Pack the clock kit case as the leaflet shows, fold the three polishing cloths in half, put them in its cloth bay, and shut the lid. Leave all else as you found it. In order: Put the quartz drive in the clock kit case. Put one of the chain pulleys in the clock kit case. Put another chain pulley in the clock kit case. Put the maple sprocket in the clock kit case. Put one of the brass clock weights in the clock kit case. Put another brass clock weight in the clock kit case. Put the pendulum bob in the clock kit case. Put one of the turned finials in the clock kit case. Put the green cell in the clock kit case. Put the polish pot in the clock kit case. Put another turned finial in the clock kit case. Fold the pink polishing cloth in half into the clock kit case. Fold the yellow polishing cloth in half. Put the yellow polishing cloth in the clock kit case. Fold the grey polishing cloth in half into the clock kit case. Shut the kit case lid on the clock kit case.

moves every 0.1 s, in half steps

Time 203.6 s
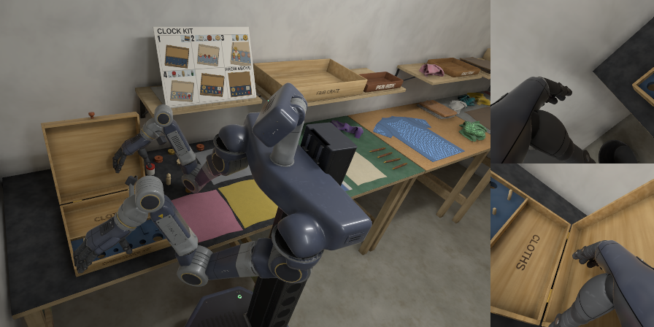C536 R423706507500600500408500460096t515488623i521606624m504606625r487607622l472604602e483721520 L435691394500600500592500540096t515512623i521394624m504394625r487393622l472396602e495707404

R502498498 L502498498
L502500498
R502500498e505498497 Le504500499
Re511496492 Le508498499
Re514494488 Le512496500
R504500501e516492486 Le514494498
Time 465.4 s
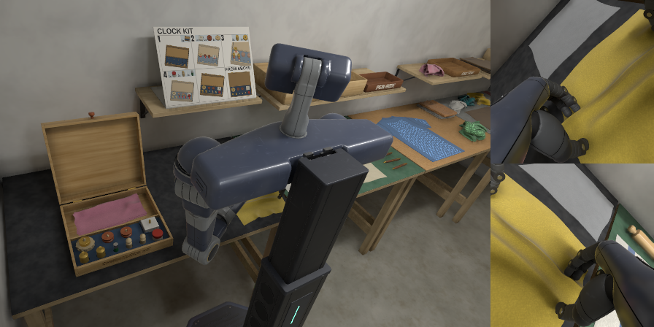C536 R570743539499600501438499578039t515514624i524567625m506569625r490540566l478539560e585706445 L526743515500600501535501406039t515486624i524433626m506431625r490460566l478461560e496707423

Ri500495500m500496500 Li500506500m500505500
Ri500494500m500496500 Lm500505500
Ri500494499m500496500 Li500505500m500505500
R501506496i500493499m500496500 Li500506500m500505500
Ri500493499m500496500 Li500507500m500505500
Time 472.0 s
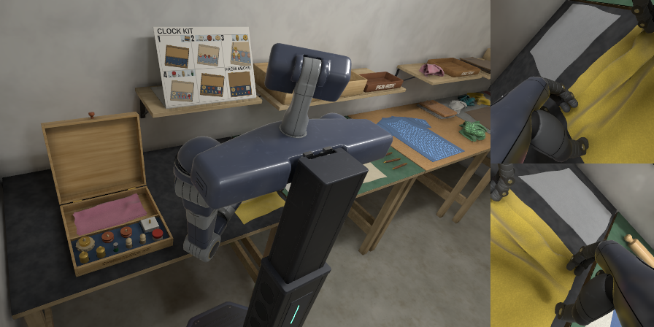C536 R568738542499600501434499575051t515513625i524580625m506579625r490540566l478539560e584707450 L525739518499600501532501405048t515484624i523422625m506421625r490460566l479461560e497707425

R495494507t500503500i500496500m500497500l501500500 L499500504t500498500i500503500m500503500r500499500l500499500
R493494505t500504500i500495500 L500500502t500495500m500504500r500500499l500500499
R493494505t500500499i500499500m500499500 L500500502t500501500i500501500m500501500r500500501l500500501
R495494503t500507499i500497500m500497499r500500499l500500499 L500500502t500497500i500502500m500501500
R498496502t500501500i500499500m500499500r499500500l500501500 L500504500t500501500i501500500
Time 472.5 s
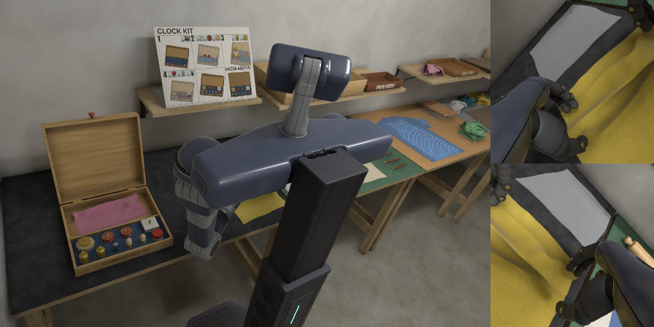C536 R567737544499600500434499575046t515516624i524577625m506577625r490540566l479539559e583708453 L525740519499600501532501405043t515481624i523424625m506423625r490460566l479461560e497706426

Rt500504500i500498500m500497500 L500510500
Rt500499500m500501500r500500501l500500501 L500512498
Rm500501500 L498512498
Rt500499500 L499510496
L498508498
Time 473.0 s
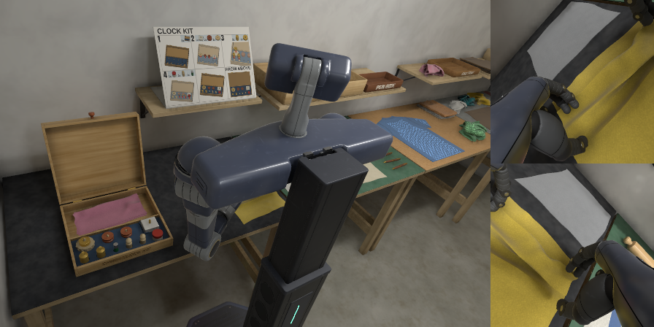C536 R567737544499600501434499575042t515518624i524575625m506576625r490540566l479539560e583708453 L525743520499600501532501405043t515482624i524424625m506424625r490460566l479461560e497707426

hold
L500500498
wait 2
Lt500493500i499507500m500506501
Lt500495500i500506500
Lt501494500i499503500m500502500r500500499l500500499
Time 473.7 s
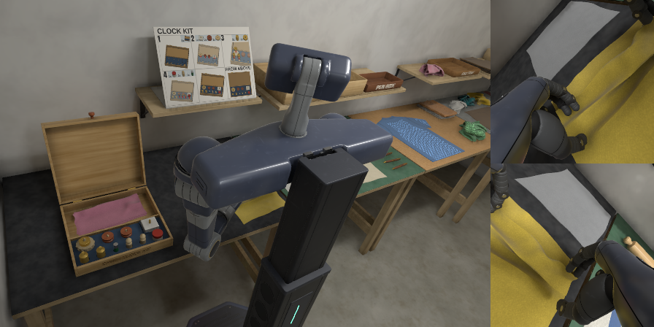C536 R567737544499600501434499575043t515518624i524575625m506576625r490540566l479539560e583708453 L526743520499600501532501405034t515478624i524430625m506428626r490460566l479461560e497707426

Lt501490498i500504499m500504498r500500497l501500497
Lt501488498i499505499m500505498
L498500500r500500497
Li500504500m500503500r500500497l501500497
Lt500496500i500503500m500503500
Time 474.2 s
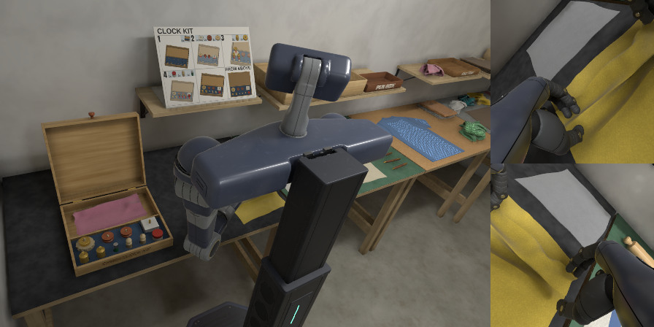C536 R567737544499600501434499575043t515518624i524575625m506576625r490540566l479539560e583708453 L525743520499600501532501405017t516466623i523435625m506433624r490460562l479461556e497707426

Li500503500m500503500r500500497
Lt500496499i500504499m500504499r500500497l500500498
Lt500496499m500504500l500500498
Lt499507502i501498501m500499502r500500502l500500501
Lm500498502r499498506l499499505
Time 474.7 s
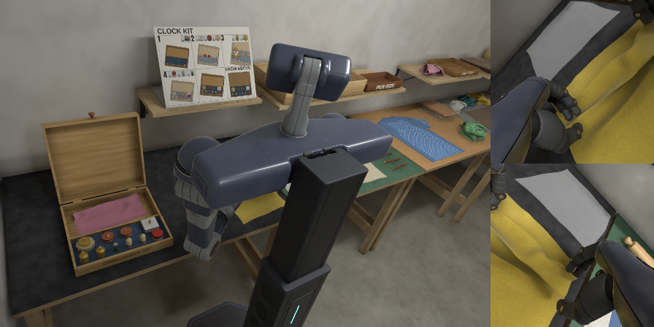C536 R567737544499600501434499575043t515518624i524575625m506576625r490540566l479539560e583708453 L525743520499600501532501405013t516465623i524437625m506437625r491460560l479461554e497707426

Lr499499507l500500506
Lr499499504l500499503
Lt500502500r500500502l500500502
L501498496t500502500
Lt500503500
L501498496t500501500
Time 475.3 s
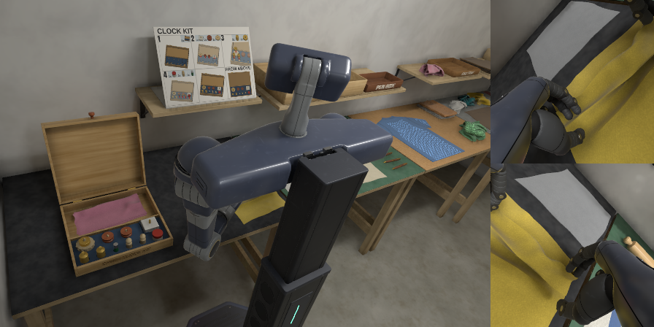C536 R567737544499600501434499575043t515518624i524575625m506576625r490540566l479539560e583708453 L525743520499600501532501405020t515471624i524436625m506436625r490459566l478461560e497707426

hold
Li498495500m498495499
Li498490501m498494500
Lm498494500
Li498491501m499492501
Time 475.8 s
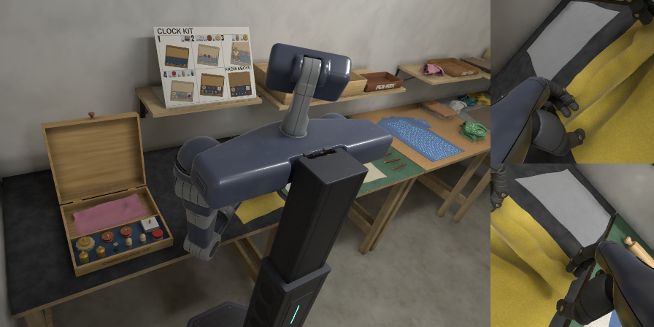C536 R567737544499600501434499575043t515518624i524575625m506576625r490540566l479539560e583708453 L526743520499600501532501405028t515471624i522427626m504430625r490459566l478461560e497707426

Li498491500m500492501
Li499491500m500492501
Li500492500m500493500
Li500492499m500493500
Li500492499m500493500
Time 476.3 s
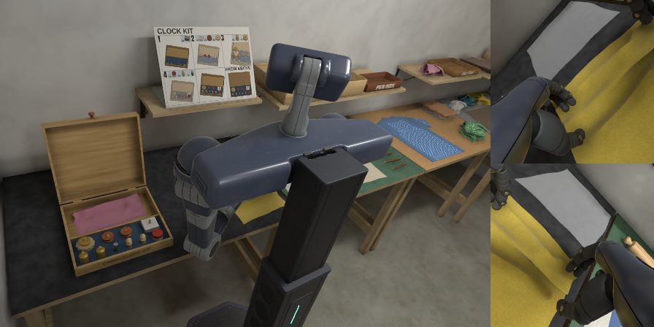C536 R567737544499600501434499575043t515518624i524575625m506576625r490540566l479539560e583708453 L525743520499600501532501405040t515471624i521414626m504418626r490459566l478461560e497707426

Li500493499m500493500
Lm500493500
Li500497500m500493499
hold
hold
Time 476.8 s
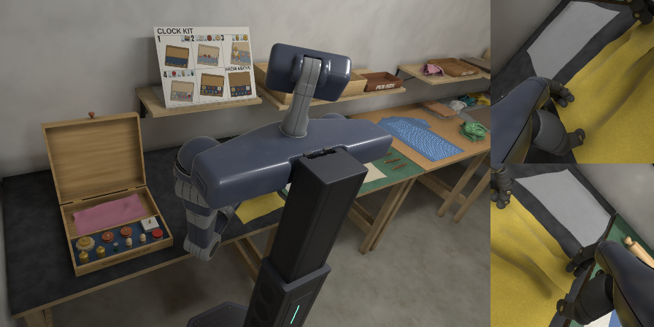C536 R567737544499600501434499575043t515518624i524575625m506576625r490540566l479539560e583708453 L525743520499600501532501405048t515471624i521408625m504409625r490459566l478461560e497707426

L503498492
L507496483
L507500483
L504506490
L501506496
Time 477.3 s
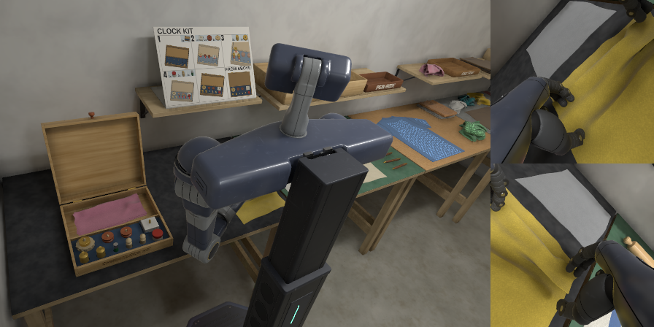C536 R567737544499600501434499575043t515518624i524575625m506576625r490540566l479539560e583708453 L527743517499600501532501405048t514471624i521408625m504408625r490459566l478461560e496707424

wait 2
Li500508500m500507500
Li501509501m500507501
Li501509500
Li500509500m500506501
Li500509499m500507500
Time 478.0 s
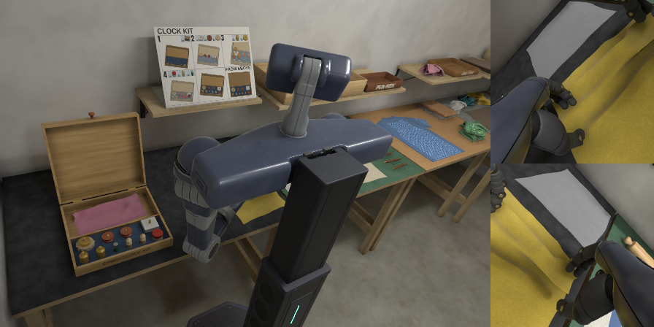C536 R567737544499600501434499575043t515518624i524575625m506576625r490540566l479539560e583708453 L527743517499600501532502405041t514472624i522418626m504414626r490459566l478461560e496707424

Li500508500m500507500
Li500507500m500507500
Lm500507500
Lm500507500
Lm500507500
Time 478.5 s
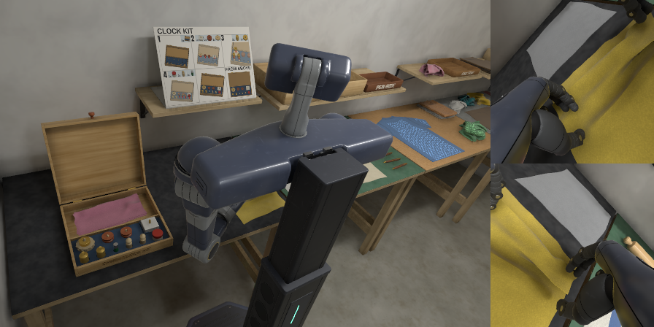C536 R567737544499600501434499575043t515518624i524575625m506576625r490540566l479539560e583708453 L527743517499600502532502405033t515472624i521428626m504419626r490459566l478461560e496707424

Lm500507499
Lm500508499
hold
Lm500506500
hold
L499502496
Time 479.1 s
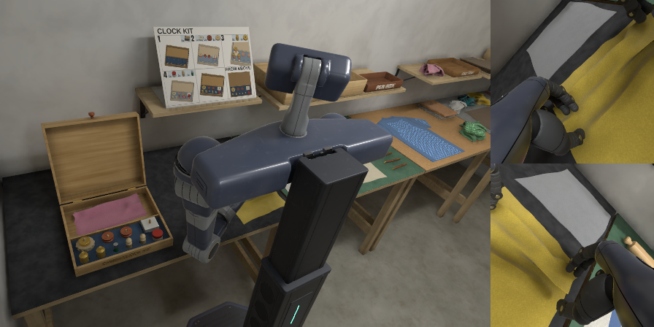C536 R567737544499600501434499575043t515518624i524575625m506576625r490540566l479539560e583708453 L527743517499600502532502405029t515471624i521429626m504425626r490459566l478461560e496707424

L499494496498496500500
L498486498498494498500
L495478503
L493476505500498500500
L491480505
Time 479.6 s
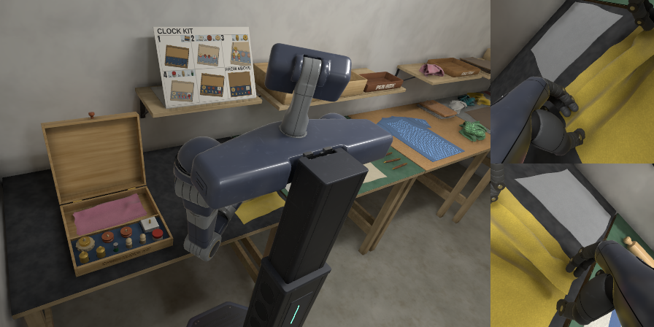C536 R567737544499600501434499575043t515518624i524575625m506576625r490540566l479539560e583708453 L526739518500600501535501406027t515471624i521429626m504429626r490459566l478461560e497707426

L489486506
hold
hold
L500498498
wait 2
Lt500503501i499496501m500503498
Lt500515503i498488502m501516488
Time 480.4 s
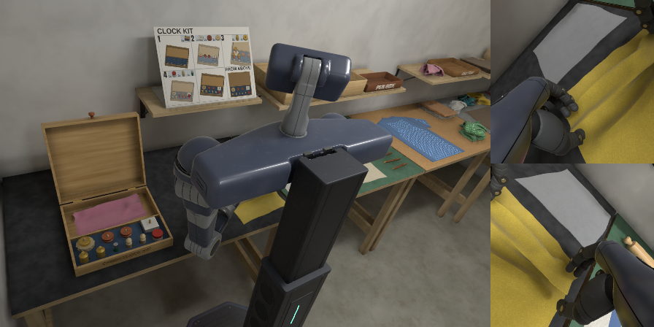C536 R567737544499600501434499575043t515518624i524575625m506576625r490540566l479539560e583708453 L525738519500600501535501406029t515473625i521427626m504431624r490459566l478461560e497706427

Lt500525502i496475501m501527469
Lt500535498i495474498m502523458
Lt501527497i496479496m501511463
Lt501518497
Lt500507498m500501494
